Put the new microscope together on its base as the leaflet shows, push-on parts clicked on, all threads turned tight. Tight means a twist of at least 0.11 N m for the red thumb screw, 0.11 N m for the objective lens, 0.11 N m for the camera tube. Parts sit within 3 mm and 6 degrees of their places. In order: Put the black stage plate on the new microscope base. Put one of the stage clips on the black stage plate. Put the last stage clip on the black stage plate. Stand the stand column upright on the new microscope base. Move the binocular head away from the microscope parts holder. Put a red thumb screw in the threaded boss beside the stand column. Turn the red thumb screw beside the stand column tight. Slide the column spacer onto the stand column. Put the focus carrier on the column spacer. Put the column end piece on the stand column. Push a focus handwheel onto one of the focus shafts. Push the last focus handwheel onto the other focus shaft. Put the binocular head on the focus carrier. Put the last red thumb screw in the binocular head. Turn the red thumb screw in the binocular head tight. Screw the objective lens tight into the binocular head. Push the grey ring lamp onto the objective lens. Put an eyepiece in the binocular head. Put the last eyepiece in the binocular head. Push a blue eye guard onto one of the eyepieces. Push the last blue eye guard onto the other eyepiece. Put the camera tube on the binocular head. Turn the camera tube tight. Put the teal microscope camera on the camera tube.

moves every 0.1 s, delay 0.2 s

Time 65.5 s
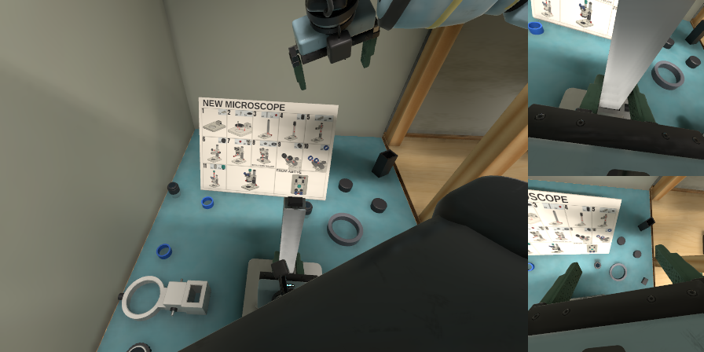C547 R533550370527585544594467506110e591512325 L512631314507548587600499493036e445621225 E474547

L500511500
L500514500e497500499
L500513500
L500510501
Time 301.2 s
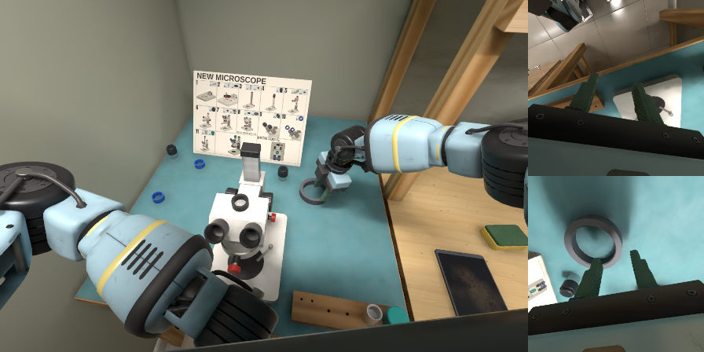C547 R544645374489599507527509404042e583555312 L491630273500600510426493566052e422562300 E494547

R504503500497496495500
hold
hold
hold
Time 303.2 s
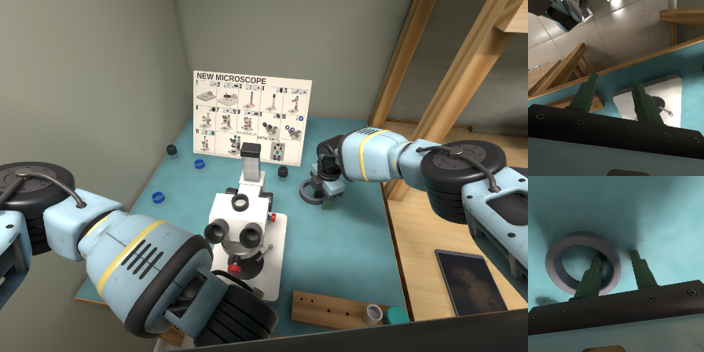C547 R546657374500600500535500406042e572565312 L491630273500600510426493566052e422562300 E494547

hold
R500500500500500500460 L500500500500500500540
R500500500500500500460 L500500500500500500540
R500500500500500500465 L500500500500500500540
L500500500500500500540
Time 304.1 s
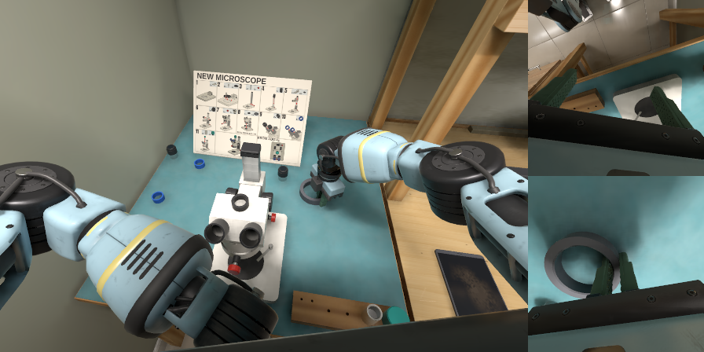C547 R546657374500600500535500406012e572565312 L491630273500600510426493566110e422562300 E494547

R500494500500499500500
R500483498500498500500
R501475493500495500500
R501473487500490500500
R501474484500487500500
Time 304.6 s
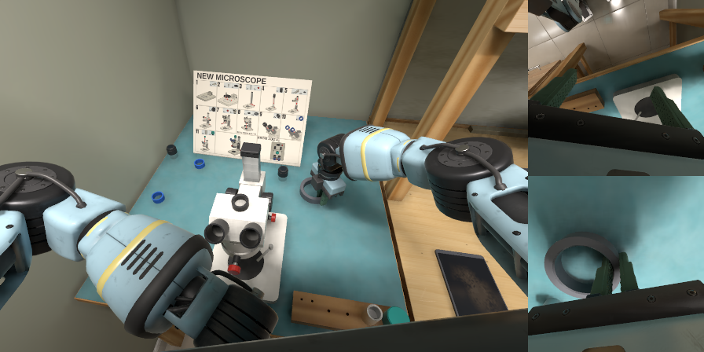C547 R546653373500600500538500407012e577559313 L491629273500600510426493566110e422562300 E494547

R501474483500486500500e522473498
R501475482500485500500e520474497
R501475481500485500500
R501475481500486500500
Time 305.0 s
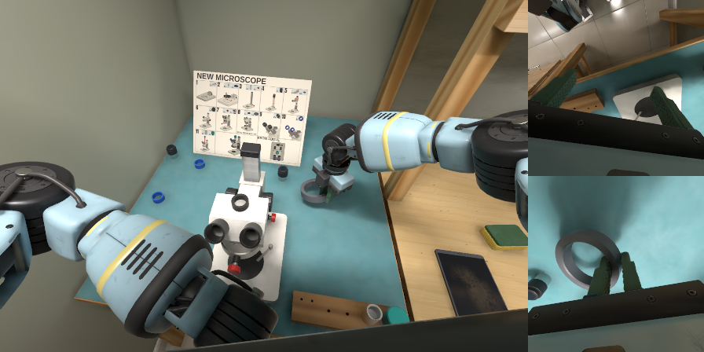C547 R547640365501600501558500418012e587547312 L491630273500600510426493566110e422562300 E494547

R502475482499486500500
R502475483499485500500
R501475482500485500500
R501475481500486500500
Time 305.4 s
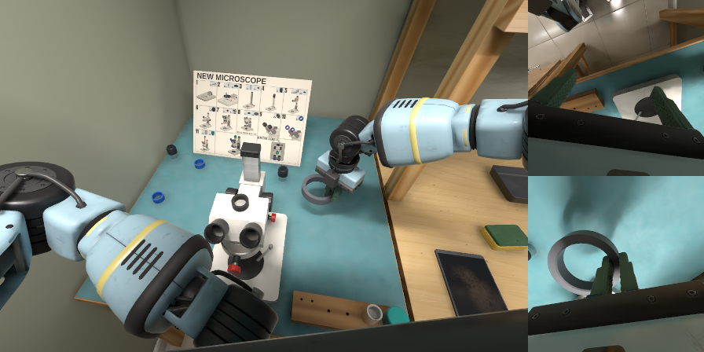C547 R547631358501600501572500431012e595539309 L491629273500600510426493566110e422562300 E494547

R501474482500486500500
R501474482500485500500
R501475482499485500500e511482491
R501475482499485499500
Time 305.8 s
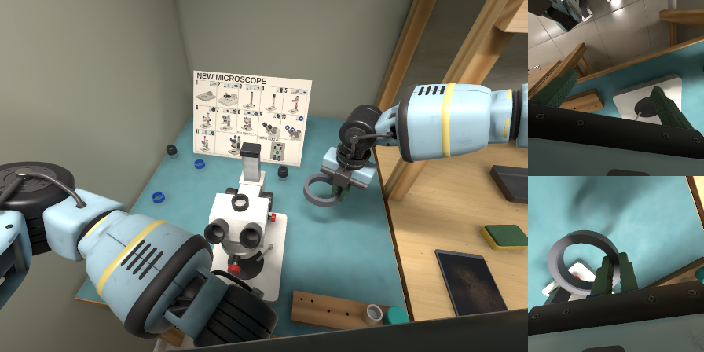C547 R547619350501600502586500448012e602531305 L491629273500600510426493566110e422562300 E494547

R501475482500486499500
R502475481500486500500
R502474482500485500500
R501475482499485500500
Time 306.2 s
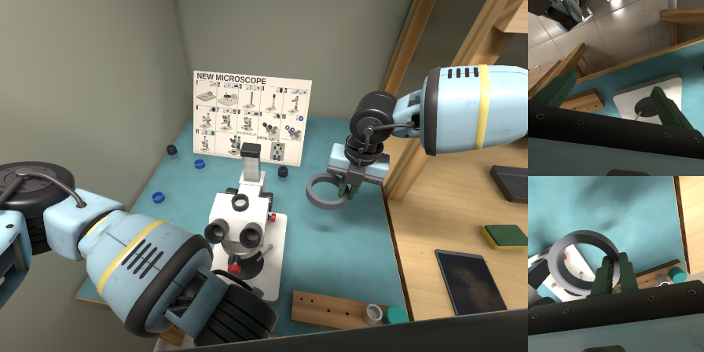C547 R548607341501600502596499472012e607525300 L491630273500600510426493566110e422562300 E494547

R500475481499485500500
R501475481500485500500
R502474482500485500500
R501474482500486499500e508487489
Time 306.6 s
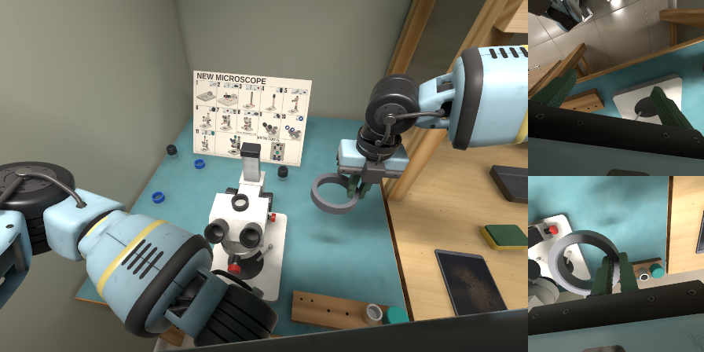C547 R548598333501600501600499492012e612520295 L491630273500600510426493566110e422562300 E494547

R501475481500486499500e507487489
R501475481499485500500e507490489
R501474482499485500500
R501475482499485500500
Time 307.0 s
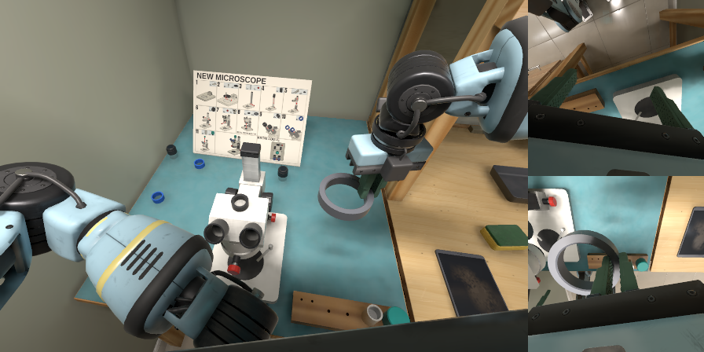C547 R549586325502600502599498514012e616515290 L491629272500600510425493566110e422562300 E494547

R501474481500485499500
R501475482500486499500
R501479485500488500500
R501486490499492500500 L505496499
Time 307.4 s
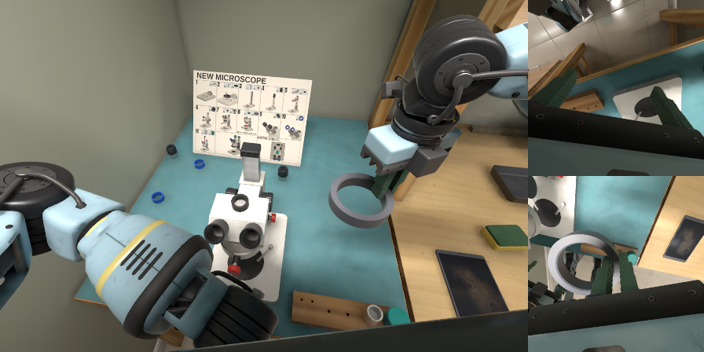C547 R549575317502600503593497537012e619512285 L491629272500600510426493566110e422562300 E494547

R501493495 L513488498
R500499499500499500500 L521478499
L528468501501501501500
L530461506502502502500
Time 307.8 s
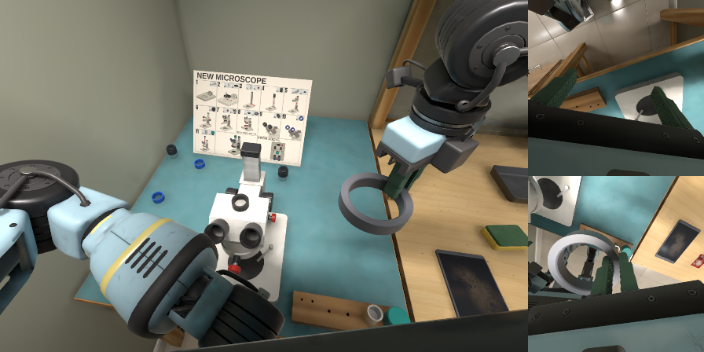C547 R550569313502600502589497545012e620511284 L495626272500600510426494566110e428560301 E494547

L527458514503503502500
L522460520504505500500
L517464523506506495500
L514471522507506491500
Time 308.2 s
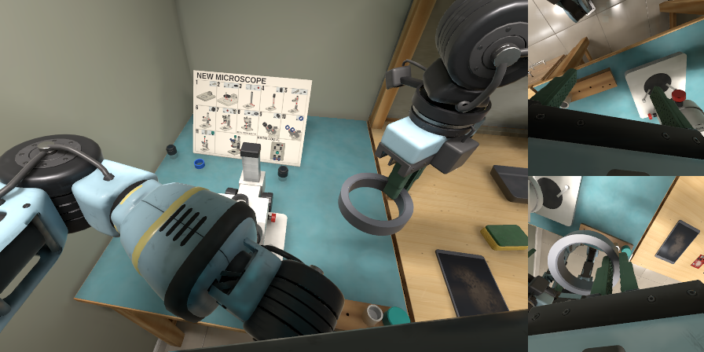C547 R549570313502600502589497546012e620511284 L507608276498599514428489569110e439549304 E494547

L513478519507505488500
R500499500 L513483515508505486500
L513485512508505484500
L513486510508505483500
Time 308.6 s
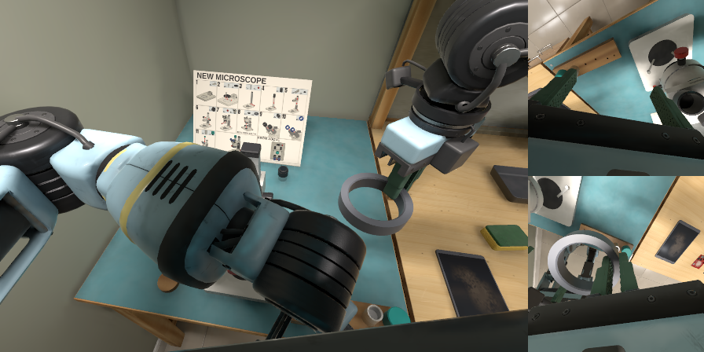C547 R550570313502600502589497546012e620511284 L514597285514596523433492574110e435544304 E494547

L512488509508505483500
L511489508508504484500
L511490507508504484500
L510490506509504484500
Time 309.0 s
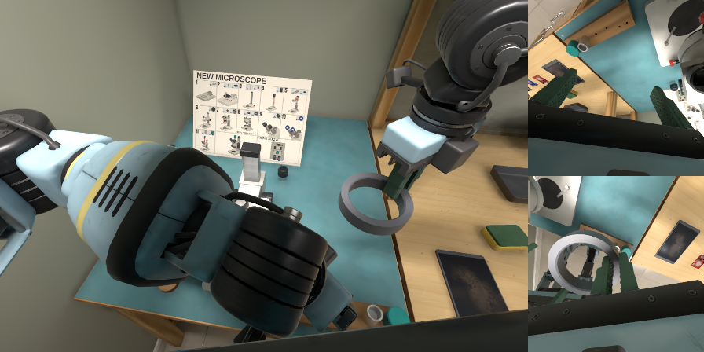C547 R550570313502600502589497546012e620511284 L519591290539586532437499578110e426547303 E494547

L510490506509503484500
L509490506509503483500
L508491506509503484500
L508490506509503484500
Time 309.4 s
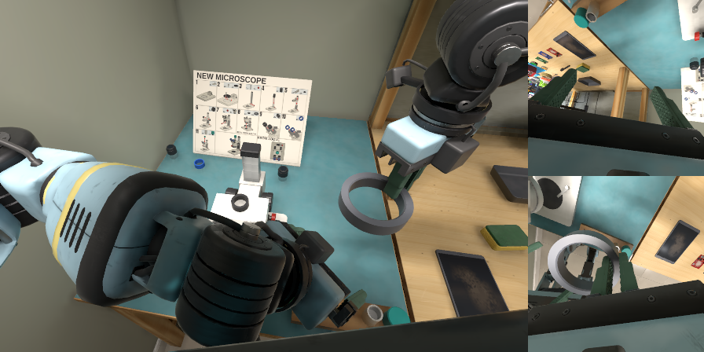C547 R550570313502600502589497546012e620511284 L524586292560569540442504581110e419553301 E494547

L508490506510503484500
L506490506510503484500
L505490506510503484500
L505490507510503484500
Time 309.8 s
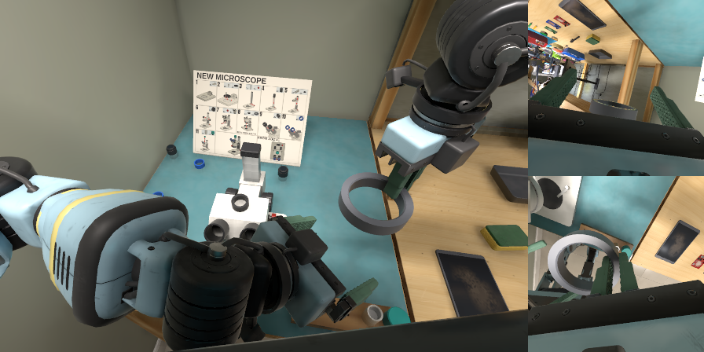C547 R550570313502600502589497546012e620511284 L527582295576547545447505584110e413563298 E494547

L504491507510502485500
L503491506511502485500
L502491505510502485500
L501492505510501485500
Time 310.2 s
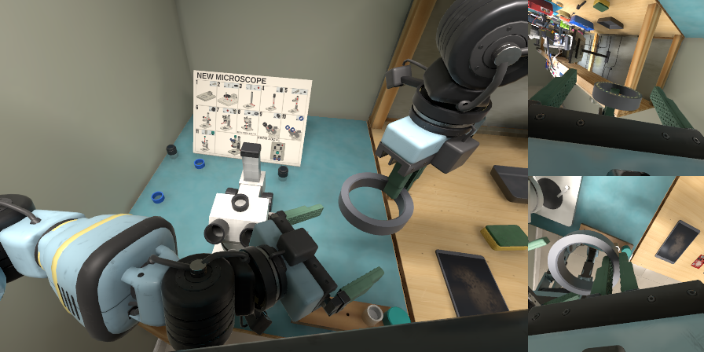C547 R550570313502600502589497546012e620511284 L529578298587517547452504587110e407576291 E494547

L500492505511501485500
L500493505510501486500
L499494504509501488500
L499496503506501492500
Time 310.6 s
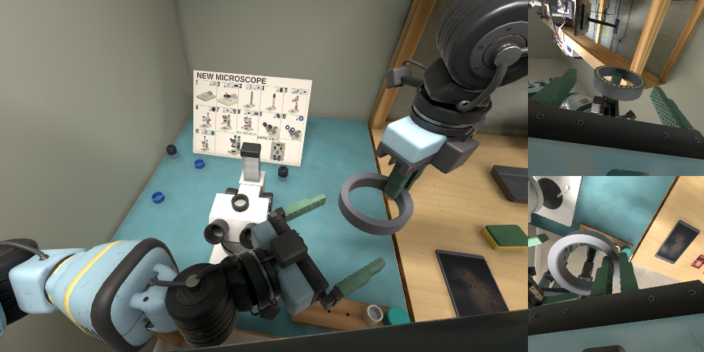C547 R550570313502600502589497546012e620511284 L530575300588494546454501589110e405591281 E494547

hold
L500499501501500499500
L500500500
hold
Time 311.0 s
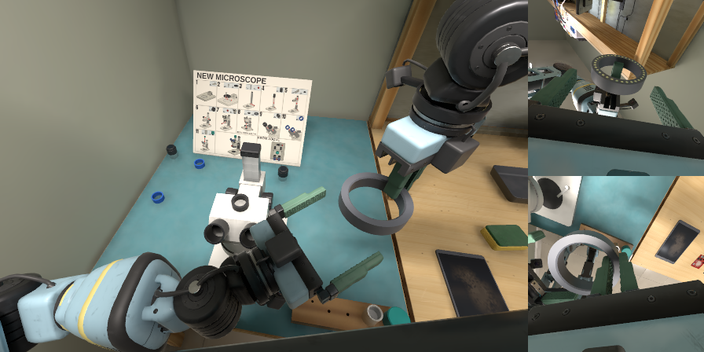C547 R550570313502600502589497546012e620511284 L529573301588482544455499589110e405596276 E494547

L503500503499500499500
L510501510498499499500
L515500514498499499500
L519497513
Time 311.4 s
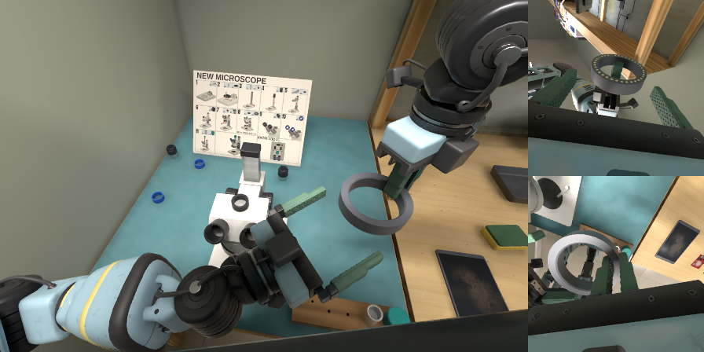C547 R550570313502600502589497546012e620511284 L530573302588482545455500589110e407597276 E494547

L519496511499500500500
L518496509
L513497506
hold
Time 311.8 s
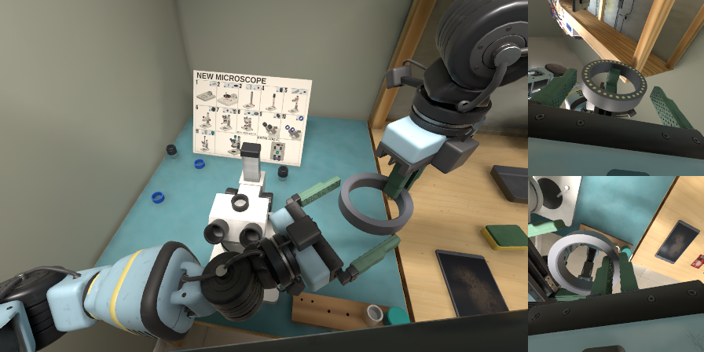C547 R550570313502600502589497546012e620511284 L539572308587482546454502589110e416596281 E494547

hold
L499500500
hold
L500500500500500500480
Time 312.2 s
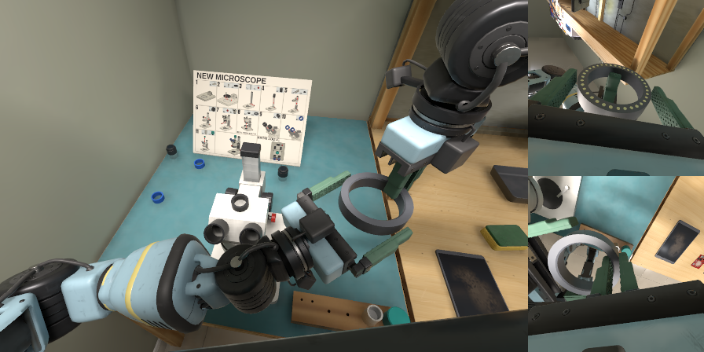C547 R550570313502600502589497546012e620511284 L541572309587482546454502589110e417595282 E494547

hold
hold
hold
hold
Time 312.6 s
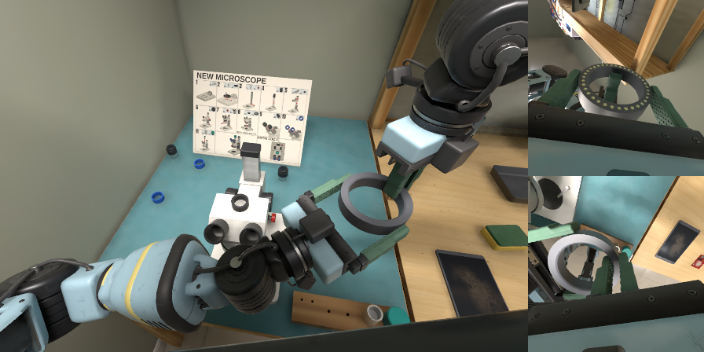C547 R549570313502600503589497546012e620511284 L541572308587482546454502589099e417595282 E494547

hold
hold
hold
R500500500499500500530
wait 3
